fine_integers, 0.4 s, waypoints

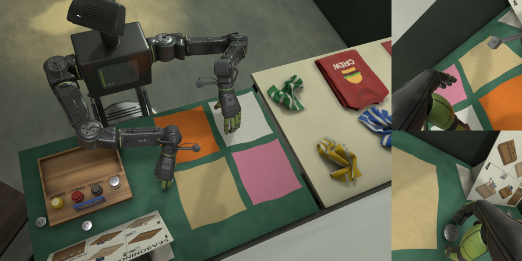R 538 66 29, 0 -1 -100, 84 -54 1, 48, tips 15 15 124, 23 79 125, 6 78 126, -10 40 66, -22 39 60. L 430 330 205, 0 0 -100, -100 0 0, 96, tips 15 12 123, 21 -106 124, 4 -106 125, -13 -107 122, -28 -104 102. Base. Camera 862 -83 1216, -37 26 -89, 37 92 11
53818,6619,2949,27482,15077,-4,4827,1523,1531,12401,2349,7879,12533,627,7837,12553,-1022,3980,6603,-2174,3871,6002,43006,32976,20509,22208,-22192,-18,9600,1508,1198,12309,2109,-10566,12423,400,-10621,12529,-1253,-10687,12155,-2813,-10439,10221,0,0,0

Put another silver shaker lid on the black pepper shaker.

53783,6623,1975,27448,15177,-2,4920,1500,1490,12401,2347,7875,12534,629,7825,12553,-1027,3977,6591,-2148,3866,6010,42993,32976,20510,22219,-22198,-40,9600,1508,1197,12310,2109,-10566,12423,400,-10621,12529,-1252,-10687,12155,-2813,-10439,10221,-38,32,3
